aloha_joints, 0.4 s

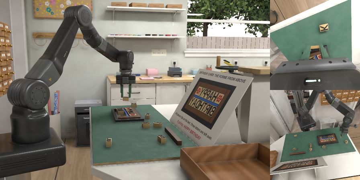R joints -31 48 66 0 66 -28, 606 251 92, 0 1 -100, 85 -53 0, 33. Torso joints 482. Camera -27 -1054 355, 46 87 -16, 88 -47 0
[-0.537, 0.836, 1.151, 0.007, 1.148, -0.480, 0.30, 0.482]

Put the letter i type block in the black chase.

[-0.417, 0.654, 1.502, -0.002, 0.982, -0.751, 0.23, 0.482]
